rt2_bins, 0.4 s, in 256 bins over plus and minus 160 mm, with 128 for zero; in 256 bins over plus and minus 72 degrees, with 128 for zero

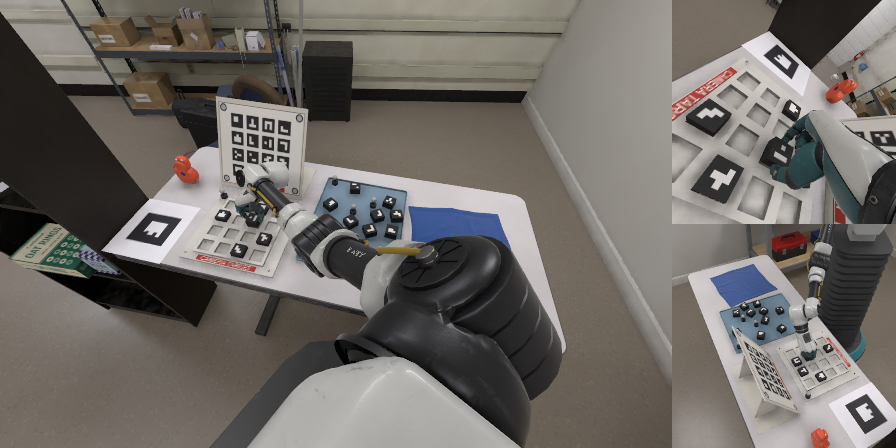R 621 -321 50, 0 0 -100, 90 44 0, 21, tips 15 22 124, 16 71 125, 6 45 63, -10 43 56, -22 42 51. Base. Head -50 51. Camera 45 -62 732, 40 -48 -78, -77 -64 0

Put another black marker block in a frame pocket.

0 128 127 123 128 128 127 239 128 128 128 128 128 128 128 128 128 128 128 128 128 128 128 128 128 128 128 128
